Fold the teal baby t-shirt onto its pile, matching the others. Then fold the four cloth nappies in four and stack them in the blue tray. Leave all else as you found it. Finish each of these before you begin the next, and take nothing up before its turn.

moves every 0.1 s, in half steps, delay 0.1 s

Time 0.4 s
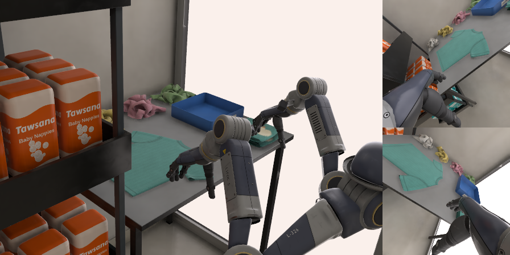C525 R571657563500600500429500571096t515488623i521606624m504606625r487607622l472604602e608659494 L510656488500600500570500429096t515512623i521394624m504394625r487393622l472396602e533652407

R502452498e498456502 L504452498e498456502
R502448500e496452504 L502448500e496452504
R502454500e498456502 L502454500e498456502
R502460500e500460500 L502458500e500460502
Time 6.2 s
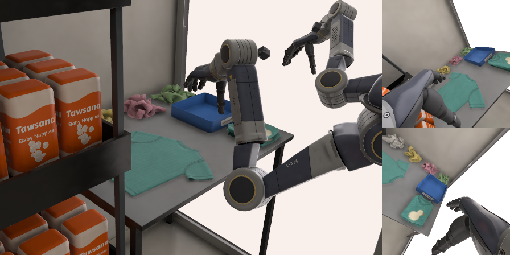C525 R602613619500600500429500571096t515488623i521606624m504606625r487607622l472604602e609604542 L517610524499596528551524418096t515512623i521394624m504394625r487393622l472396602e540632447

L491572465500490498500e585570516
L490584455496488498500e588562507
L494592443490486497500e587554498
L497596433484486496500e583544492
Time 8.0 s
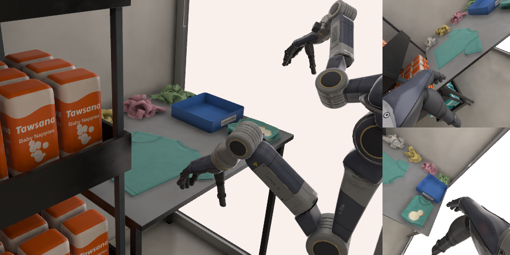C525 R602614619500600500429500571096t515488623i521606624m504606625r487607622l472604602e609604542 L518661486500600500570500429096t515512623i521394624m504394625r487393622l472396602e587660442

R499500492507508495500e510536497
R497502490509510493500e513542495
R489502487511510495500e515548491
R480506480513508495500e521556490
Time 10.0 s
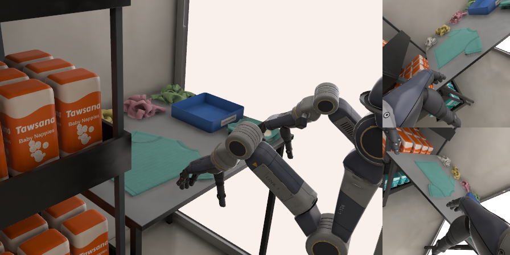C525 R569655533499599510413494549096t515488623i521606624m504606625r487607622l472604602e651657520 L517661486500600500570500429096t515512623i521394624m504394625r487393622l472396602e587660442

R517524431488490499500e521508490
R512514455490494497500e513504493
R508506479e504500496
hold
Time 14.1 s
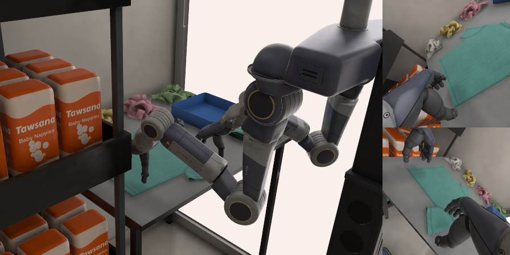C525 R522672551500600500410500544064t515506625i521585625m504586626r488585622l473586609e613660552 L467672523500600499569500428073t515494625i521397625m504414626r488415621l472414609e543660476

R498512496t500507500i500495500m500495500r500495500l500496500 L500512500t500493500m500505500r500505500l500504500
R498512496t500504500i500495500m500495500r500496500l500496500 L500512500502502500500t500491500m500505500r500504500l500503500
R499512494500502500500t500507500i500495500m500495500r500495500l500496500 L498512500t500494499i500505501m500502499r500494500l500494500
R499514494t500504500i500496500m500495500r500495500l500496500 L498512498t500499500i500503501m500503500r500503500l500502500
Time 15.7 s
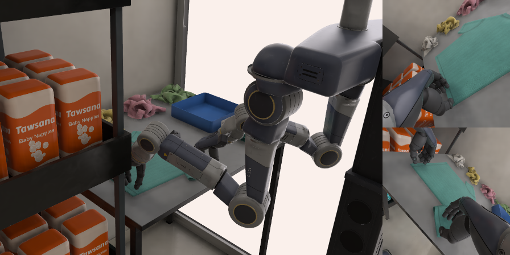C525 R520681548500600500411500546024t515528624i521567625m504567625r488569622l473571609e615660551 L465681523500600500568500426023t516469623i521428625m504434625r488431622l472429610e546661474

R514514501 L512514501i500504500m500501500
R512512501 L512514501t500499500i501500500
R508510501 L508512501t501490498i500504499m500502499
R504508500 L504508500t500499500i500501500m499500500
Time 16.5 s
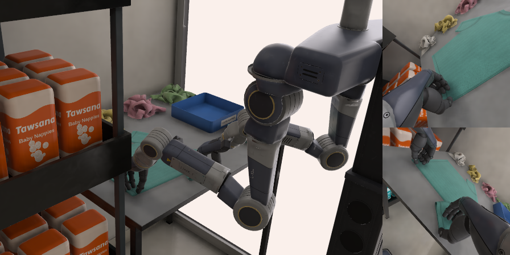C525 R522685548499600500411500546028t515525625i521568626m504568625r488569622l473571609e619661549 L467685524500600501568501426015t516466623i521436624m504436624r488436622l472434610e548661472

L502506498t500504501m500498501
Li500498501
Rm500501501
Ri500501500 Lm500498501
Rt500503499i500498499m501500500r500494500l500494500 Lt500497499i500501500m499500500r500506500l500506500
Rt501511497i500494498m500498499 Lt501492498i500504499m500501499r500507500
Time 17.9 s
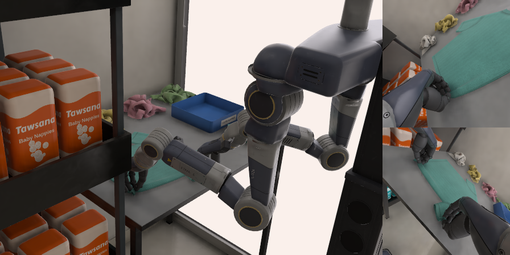C525 R522686548499600500411500546000t516546619i520559624m504558623r488560622l472562609e619661549 L467686523499600500568501427000t516455620i520443623m504443623r488442622l473439610e549661472

Rt502515493i499486496m500496500r500497500l500498500 Lt503482491i500514495m500503499
Rt503519491i499484494m500496499l500498500 Lt504480490i499516494m500505499r500502500l500502500
Rt503522488i499482493m500494498r500498500l500498500 Lt504478488i499517493m501506498r500502500l500502500
Rt503524487i499481492m501494498r500498500l500497500 Lt504477487i499519492m501506498
Rt503525486i498480492m501494498 Lt505476486i500520492m501507497r500502500l500502499
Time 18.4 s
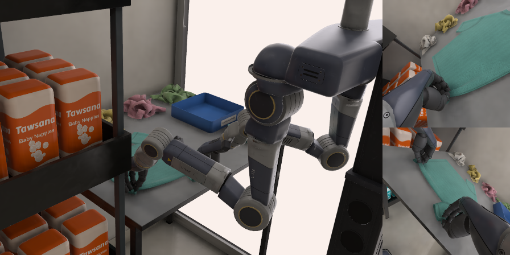C525 R522685548499600500411499546000t516546620i522559625m504555623r488556622l472558609e619661549 L467685524499600500568501427000t515453620i520443624m504445623r488445622l472443610e548661472

Rt504525485i498479491r500498500 Lt505475486
Rt504526485i499478491m500493497l500499500 Lm500508497r500502500l500502500
Rr500498500l500499500 Lt503475486m500509497r500502500l500502500
Lt503475485i491515493
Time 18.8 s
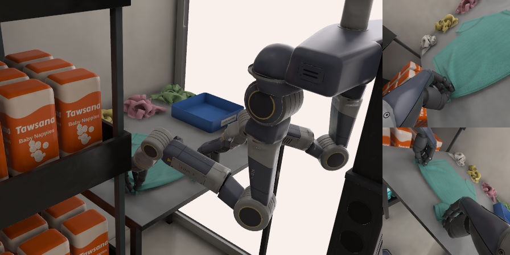C525 R522685548499600500411499546000t514547620i518559625m504554623r488554622l472555609e619661549 L467686523499600500568501427000t517451620i529448624m505445624r488447622l472445609e548661472

Rt506527484 Lm500509496
Rm501493497l500499500 Lt504475485i492517493m500510496r500501500l500501500
Ri503477490 Li494518492
Lt506475485i496520491r500501500l500501500
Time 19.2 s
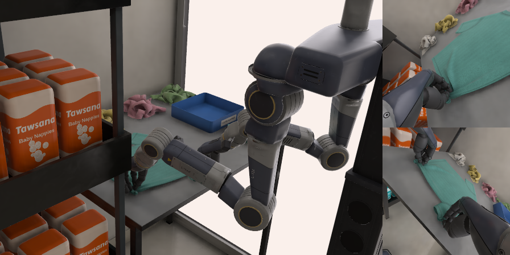C525 R522685548499600500411499546000t514547620i517559625m503554623r488552622l472554609e619661549 L467685524499600500568501427000t513449619i521446625m503444625r488449622l472447609e548661472

Li500521490m502512495r500502500l500502500
Lm502512494
R500496500 L502502498t507475485
R498484502 L502494500
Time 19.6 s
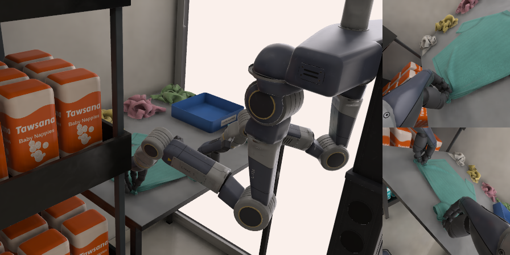C525 R522685548499600500411499546000t515547620i518559625m504554623r488552622l472554609e619661549 L467685523499600500568501427000t513449619i523447625m504444626r488451622l472449609e548661472

R496474504 L502486500
R498468504 L500482500
R498466504 L500480498
R498468504 L500478498
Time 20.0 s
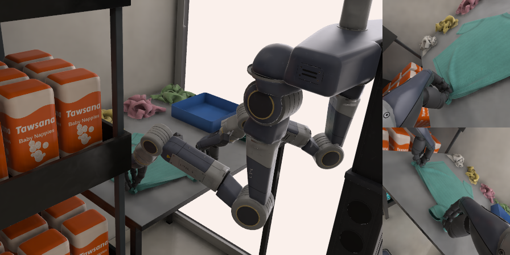C525 R521680549500600500411500546000t515547620i518559625m504554623r488552622l472554609e616660550 L467683524500600500568500427000t514449620i523447625m504443626r488451622l472449609e547661473

R496470504500500498500 L500480500500502498500
R497470506 L500482502
R498480504 L500488500
R502492500 L502494500
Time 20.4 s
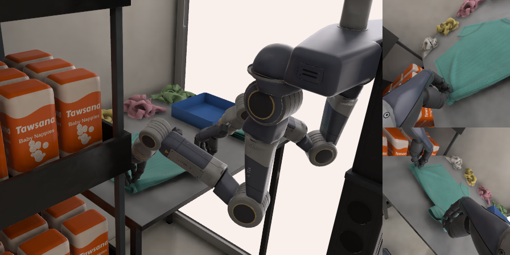C525 R520673550501600500411501546000t515547620i518559625m504554623r488552622l472554609e611659553 L466679524501600500568499426000t514449620i523447625m504443626r488451622l472449609e545661475

hold
hold
hold
hold
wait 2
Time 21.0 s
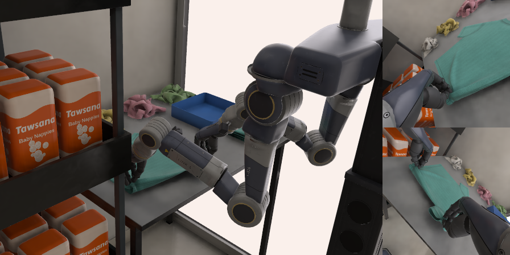C525 R520673550501600500411501546000t515547620i518559625m504554623r488552622l472554609e611659553 L467678524501600500568499426000t514449620i523447625m504443626r488451622l472449609e545661475

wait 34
R493486509498502500500 L500494502496500498500
R482472518498504498500 L498492504492500495500
R480468522498506496500 L497492506491500493500
R480472522496506496500 L495494508493498493500
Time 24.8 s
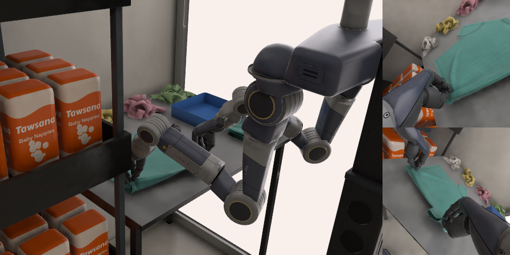C525 R518669553502600499412502547000t515547620i518559625m504554623r488552622l472554609e607658555 L466678524503600496568495426000t514449620i523447625m504443626r488451622l472449609e543660476

R480476522496506496500 L495492506493498493500
R480478522496506496500 L497494506493500493500
R478482524497506494500 L497494506493500493500
R475486526497508494500 L495496506493500493500
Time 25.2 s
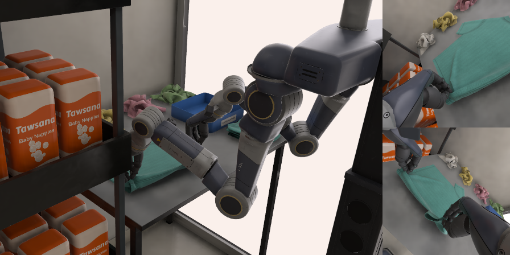C525 R513665558506600496415507551000t515547620i518559625m504554623r488552622l472554609e598655558 L465677526509599491568487427000t514449620i523447625m504443626r488451622l472449609e538659481

R477488526497508494500 L493498507492498495500
R477488526496508496500r500499500 L495498508492498495500
R475490526496508496500 L495496508493498493500
R475492528495508493500 L495498508493498493500
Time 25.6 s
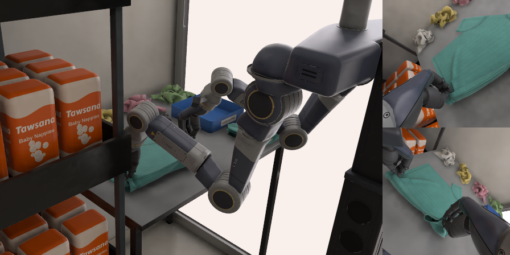C525 R507662563510599493418513556000t515547620i518559625m504554623r488552622l472554609e590650561 L464676527514598485568480429000t514449620i523447625m504443626r488451622l472449609e533658484

R477496528495508493500 L493498507493498493500
R477500526496508496500 L493498507492496495500
R475504526496508496500 L495498508494496495500
R475508526496508496500 L495498508495498493500
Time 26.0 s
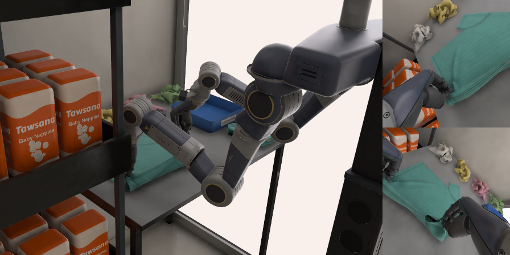C525 R501662569515598488423519560000t515547620i518559625m504554623r488551622l472554609e583646564 L462676528519596480568473432000t514449620i523447625m504443626r488451622l472449609e529656488

R477512528496508496500 L495498508495500493500
R477516528494506495500 L495500508492500495500
R477518526494506495500 L495502508492500495500
R480520524496508496500 L495502508494500495500
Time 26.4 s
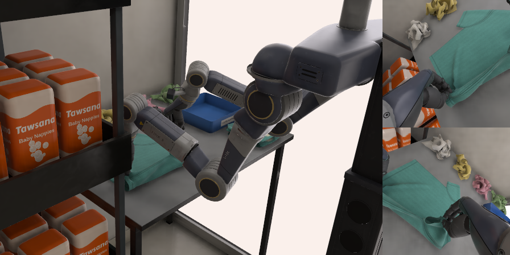C525 R496665575519597484427525563000t515547620i518559625m504554623r488551622l472554609e578641565 L460676530523594476567466434000t513448619i523447625m504443626r488451622l472449609e525654491

R482520520496508496500 L493502505494500495500
R482520520496506496500 L495504506495500493500
R482522520496506496500 L495506508495500493500t505482488i498510494
R484526519494508497500 L495506508494500495500t505483489i498510495
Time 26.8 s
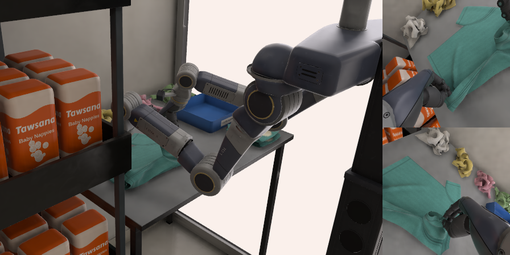C525 R491670579522595480431530566000t515547620i518559625m504554623r488551622l472554609e574637566 L459677531528592472565460435000t514443617i521456621m504443626r488451622l472449609e522651494

R486528517494508497500 L495506508494500495500
R488530517494508495500 L495508508496500496500
R488530517496508496500 L495508508496500496500
R488530515496508498500 L495506506494500495500
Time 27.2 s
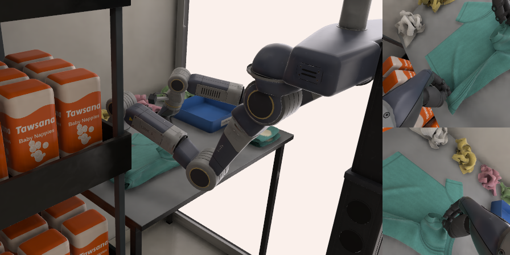C525 R487677583524594474437535569000t515547620i518559625m504554623r488551622l472554609e570632567 L457679533532589468563455437000t514442617i522455622m504443626r488451622l472449609e519649496

R495518508 L498502504
hold
R504498498500500500500
hold
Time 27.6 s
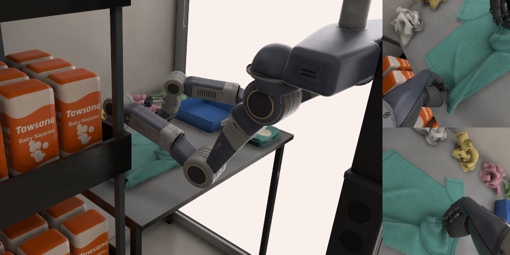C525 R486680584524593472439537570000t515547620i518559625m504554624r488551622l472554609e568630567 L457680534533588467563453438000t514442617i522455622m504443626r488451622l472449609e517648497

hold
hold
R502500502 L502500500
R501502506 L500502502
R499504510 L498504504
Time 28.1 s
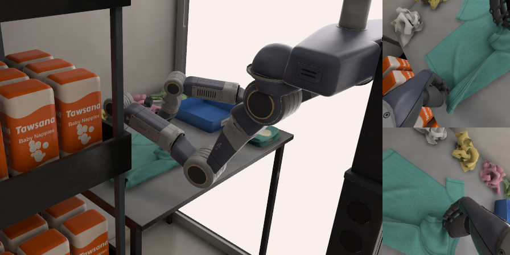C525 R486681584524593472439537570000t515547620i518559625m504554624r488551622l472554609e567629567 L457680534533588467563453438000t514442616i522455622m504443626r488451622l472449609e517648497

R499504510t504519491i501481493m501495498r500502500l500501500 L500502504t504492495i498506497m501510495r500498500l500498500
Rt502503499i502490497m501500500r500504500l500504500 Lt502508504i499497501m501504498r500494500l500494500
Rt500491504i502497500m500502502r500505500l500505500 Lt501520507i501490503m500500499r500492500l499493500
Rt500490504i502497500m500503502r500504500 Lt502521508i501488504m501500499l500494500
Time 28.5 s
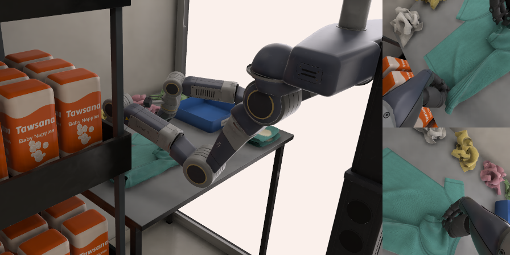C525 R485681586524593472439537570000t516546621i520559626m504555624r488554622l472556609e567628568 L456681534533588467562453438000t513443617i521454622m503442627r488447622l472446609e517648497

Rt499489503 L502498500
Rt500492501i501502500m500504500r500504500l501504500 Lt503518506i501488503m501499499r500496500l501496500
Rt500496500 Li500493501
Rt500499500 Li499497500l500497500
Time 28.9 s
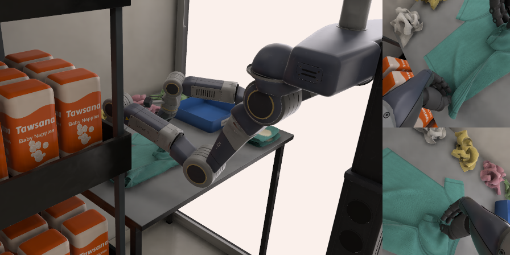C525 R485681586524593472439537570009t515534625i521558626m504558625r488559622l472561609e567628568 L456681534533588467563453438006t515463624i522442625m504441625r488441622l472440609e517648497

R502498500i500501500
Rt500498500i500503500m500503500r500503500l500502500 Lt500503500i500497500m500498500r500497500l500497500
L502498500
Rm500502500 Li500498500
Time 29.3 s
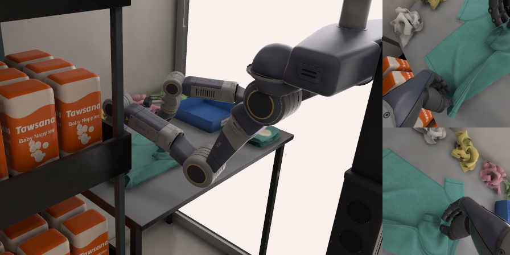C525 R485681586524593472439537570013t515533625i521560625m504561625r488561622l473563609e567628568 L456681534533588467563453438012t515467624i521439625m504439625r488438622l472437609e517648497

hold
Rt500497500i500503500m500502500r500503500l500503500 L502498500t501503500i500497500m500497500r500498500l500497500
hold
Rm500502500 Li500498500r500498500
L502498500t500501500
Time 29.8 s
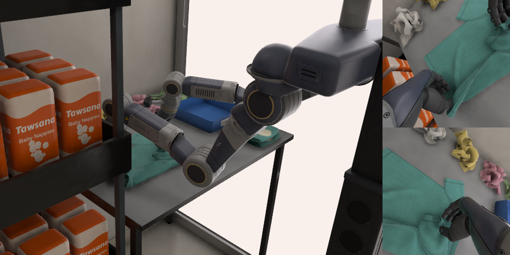C525 R485681586524593472439537570019t515530625i521564625m504564625r488565622l473566609e567628568 L456681535533588467563453438019t515470624i521436625m504436625r488436622l472433609e517647497

R502498500t500497500i500503500m500503500r500502500l500503500 Lt500503500i500497500m500497500r500497500l500497500
hold
Rr500502500 L502498500
hold
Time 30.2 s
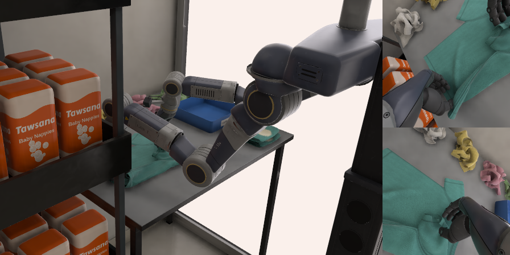C525 R485681586524593472439537570026t514527625i521567625m504567625r488567622l473569609e566628568 L456681535533588467563453438025t515473624i521433625m504433625r488433622l472430609e517647497

R502498500t501499500i500502500m500502500r500502500l500502500 L502496500502500502500t500502500i500499500m500498500r500498500l500499500
R500490504506496505500 L496488504505500507500
R497480508511492511500t500498500i500502500m500503500r500502500l500502500 L491480509511500511500t500503500i500498500m500498500r500498500l500498500
R495476510515490514500t500498500 L489474511513500511500t500502500l500498500
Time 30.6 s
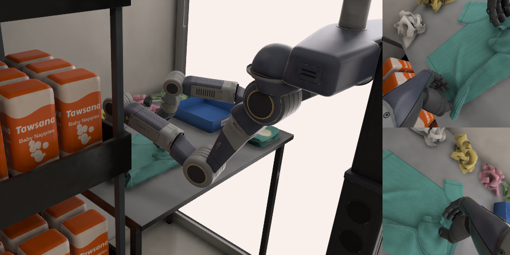C525 R484680587522594475437534570028t515526625i522569626m504569625r488569622l473571609e567628568 L454680535530590469564457436028t515475624i521432625m504431625r488431622l472429609e517648497

R495472510515490514500m500501500l500501500 L491472511513500513500r500499500
R503464508513492513500 L497468510516500518500
R513456509515494514500 L505464509520500520500
R517452508515492516500 L507460507522500520500
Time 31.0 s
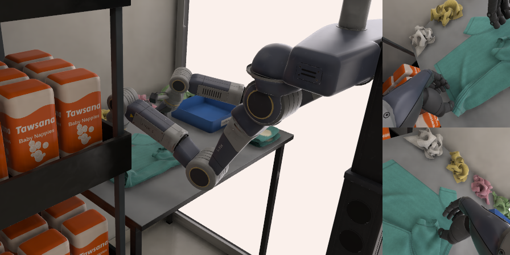C525 R483673590514598486429519568031t515524625i522570626m504570625r488570622l473572609e571633568 L452674538519596480568472432031t515476624i521430625m504431625r488430622l472428609e519649496

R517452508515492516500e529522513 L507460507522500520500
R517452508515492516500 L507460509522500520500
R515456508513494513500 L507464509520500520500
R510472505507496509500 L506478505513500513500
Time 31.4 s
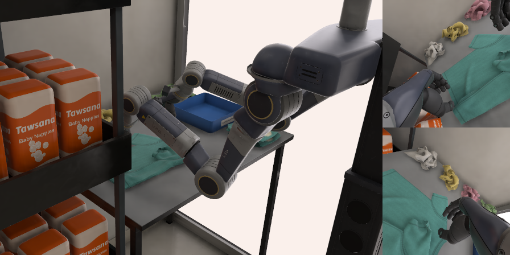C525 R486663592502600498424503565031t515524625i522570626m504570625r488570622l473572609e578639570 L453665541503600496571495430031t515476624i521430625m504430625r488430622l472428609e525653493

L502492500
hold
hold
B501500500
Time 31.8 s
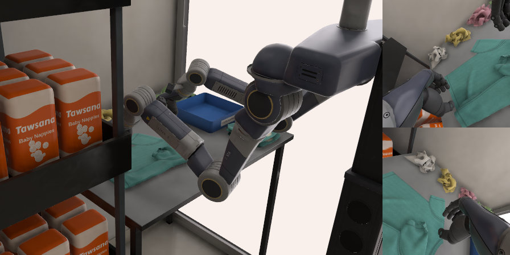C525 R486661592500600500423500564031t515524625i522570626m504570625r488570622l473572609e580640571 L453663541500600500571500429031t515476624i521430625m504430625r488430622l472428609e527654491

B508500500
B520500500
B532500500
B539500499
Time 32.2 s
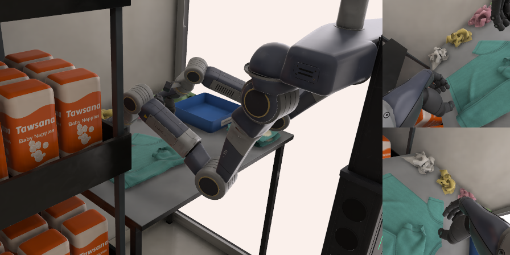C525 R483660595499600500423499564031t515524625i522570626m504570625r488570622l473572609e577640574 L450663544499600500571501429031t515476624i521430625m504431625r488430622l472428609e524654494

B540500499
B535500500
B524500500
hold
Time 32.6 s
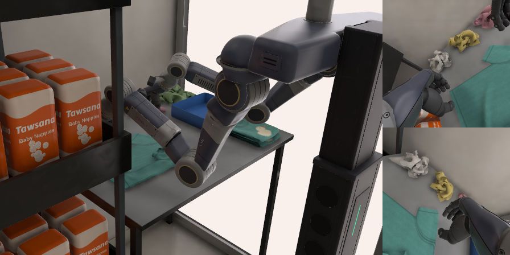C525 R470662609500600499423500564031t515524625i522570626m504570625r488570622l473572609e565640585 L437664558500600499571500429031t515476624i521430625m504430625r488430622l472428609e512654506

hold
hold
hold
hold
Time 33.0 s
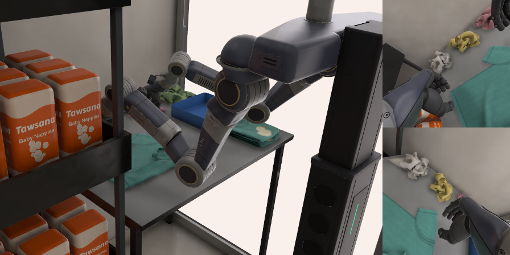C525 R471660608499600500423499564031t515524625i522570626m504570625r488570622l473572609e564640587 L438663557499600500571501429031t515476624i521430625m504430625r488430622l472428609e511654507

hold
hold
hold
hold
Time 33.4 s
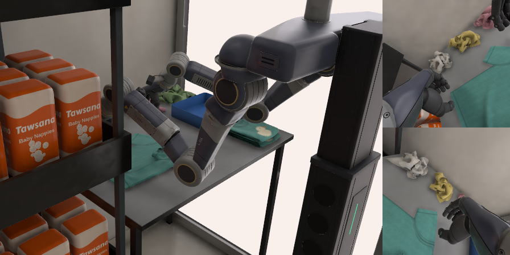C525 R470661609500600500423500564031t515524625i522570626m504570625r488570622l473572609e564640587 L437664558500600500571500429031t515476624i521430625m504430625r488430622l472428609e511654507

hold
R489524509502504502500m500499500 L491520505502500502500t500498500i500501500r500501500l500501500
R476548516502506502500t500502500i499499500r500499500l500499500 L481542508t500499500r500502500l500502500
R470556517504506502500t500501500m500499500 L479550510504500502500t501494499i500503499m500502499
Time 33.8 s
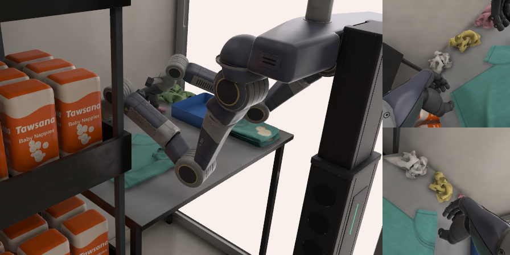C525 R469665610499600500425499566031t515524625i521570626m504570625r488570622l473572609e563640587 L435667558499600500571501429030t515476624i521431625m504430625r488430622l472428609e511654507

R470554517504508504500t500502500r500498500l500498500 L479548510t500498500i500502500m500503500r500502500l500502500
R472554517504508504500i500499500m500499500r500499500 L481548508504500504500t500494499i500503500m500502500
R476552516504508504500 L483544508504500504500t501489497i499506499m500503499
R487538509m500499500 L489534505t500501500i499500500m500501500
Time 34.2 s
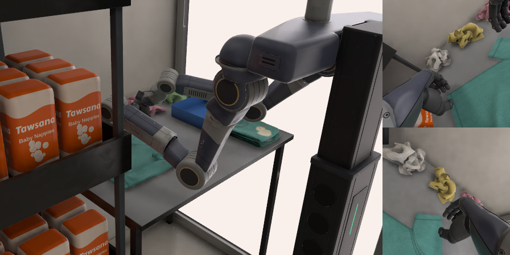C525 R462677614497600503428496570028t515526625i521568626m504569625r488568622l472570609e561638585 L430678560497600503571504429022t515471624i521434625m504433625r488432622l472430609e512655506

R496524504 L498522502502500502500i500498500
R502518500 L502516500m500499501
R504518498 L504516500
R504518498 L502516500
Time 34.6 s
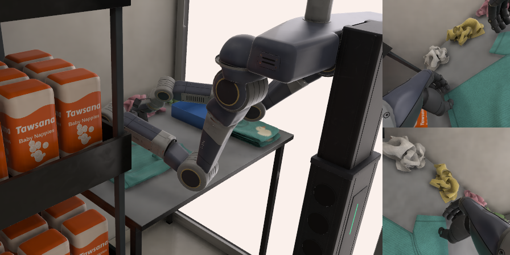C525 R460683615496600503429495571027t515526625i521568625m504568625r488568622l472570609e559638585 L429683561496600504571505429024t515472624i521433625m504434625r488432622l472430609e513656505

R502516500 L502516500
R502508500
Rt500501500i500499500r500497500l500497500 L504506498t500499501i500502501m500502500r500502500l500502500
R504506500t501507498i500496499m500498499r500494500l500494500 Lt500494499i500502499m500502499r500506500l500506500
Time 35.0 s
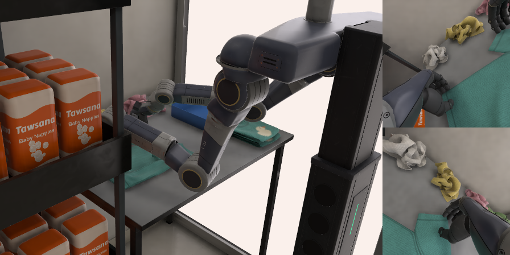C525 R460685614496600503429495571027t515526624i521568625m504568625r488568622l472570609e560638584 L429685561496600504571506429024t515472624i521433625m504433625r488432622l472430609e513656504

Rt501514496i500492498m500496499 L504506498t501486496i500507498m500504498
R504506498t502520494i500490497m500495498 L504506496t502480494i500510497m500506498r500505500l501505500
R504502498m500496499 Lt502485495
R506500497i500495499m500497499r500498500l500499500
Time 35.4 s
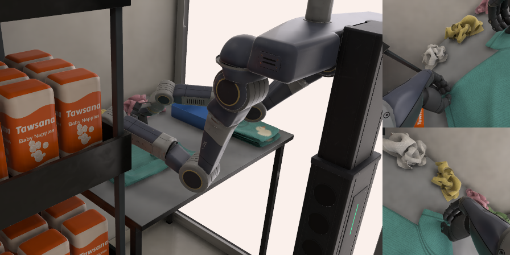C525 R460686614496600503429495571005t516542620i521559623m504564624r488563622l472564610e560638584 L430686561496600504570505429002t516457620i521441623m504439624r488439622l472437609e514656504

Rm500497500l500498500 L504498496i499504499m500503500r500502500l500502500
R506500497t500504499i500496499r500498500l500497500 L506498497t500495499r500502500l500502500
Rt500505499i500495499m500498500r500498500 L504498496i499505499m500503500r500503500l500502500
R504500498t501506499m500498500r500497500l500498500 L504498496t501494498i500506499m500503499l500502500
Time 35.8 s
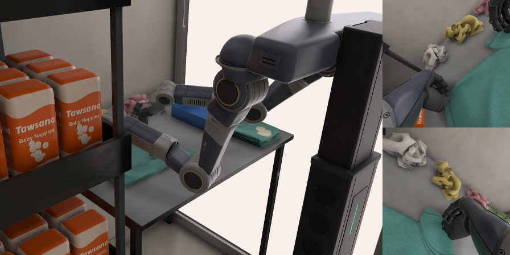C525 R461686614496600504429495571000t516544620i521559623m504561623r488561622l472562610e560639584 L430686560496600504571505429000t516456620i520441624m504441624r488441622l473439609e514657503

R504500498t501506498i499494499m500498500l500498500 Lt501493497m500504499r500503500l500503500
R504500496t501507498i499493498m500497500r500497500l500497500 L504500498i500507498
R506500497 L504500498t501492497
Rt501508497i500492498m500498500r500498500 L504500496i500507498r500501500l500501500
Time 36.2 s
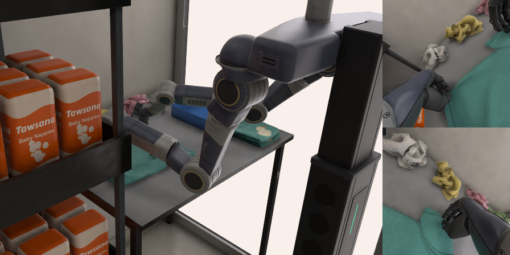C525 R461686613496600504429495571000t516545621i520559624m504558624r488557622l472559610e561639584 L430686560496600504571505429000t516456620i521442624m504443624r488444622l473442609e515657503

R504502498i500491498m500498500r500498500l500498500 L504500496m500503499
Rm500498499 L504500498t501491497i500508498r500501500l500501500
Rt501509496i499491497m500497499
R504502498t501510496i499491497r500499500l500499500 Li499508497m500503499r500501500l500501500
Lt500490496i499509497m500504499r500501500l500501500
